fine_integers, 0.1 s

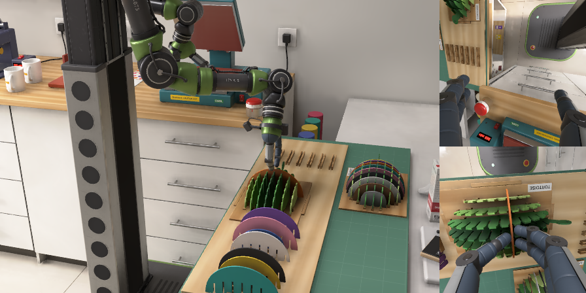R 449 -64 121, 0 10 -100, -1 100 10, 4, tips 0 -11 145, 12 11 146, -12 10 147. L 110 222 260, 31 0 -95, -95 0 -31, 126, tips 0 75 145, 12 -74 147, -12 -74 147. Base. Camera 768 -1591 859, -27 87 -40, 96 29 -2
44882,-6355,12108,-185,31371,1552,444,0,-1086,14496,1152,1090,14630,-1151,1046,14655,11001,22225,25978,-20531,20526,-3238,12610,0,7517,14544,1152,-7407,14654,-1151,-7407,14654,0,0,0

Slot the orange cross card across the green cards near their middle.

45055,-7512,15976,-183,31377,1550,1200,0,-1479,14502,1151,1390,14630,-1151,1446,14659,10977,22226,25980,-20529,20522,-3250,12610,0,7519,14542,1151,-7410,14652,-1152,-7410,14652,0,-5,-3
